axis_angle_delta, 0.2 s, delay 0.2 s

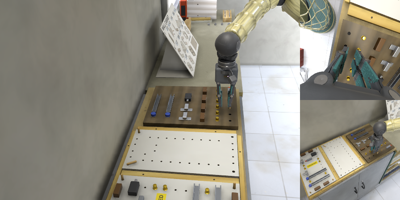R 583 -263 90, 1 0 -100, 99 -14 1, 21. Base. Camera 770 837 777, 8 -85 -52, -100 -4 -9

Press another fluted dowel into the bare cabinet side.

position: -2.3 -1.0 -1.2; rotation: -0.82 0.56 -0.08 0.4
base: 0.0 0.0 0.0
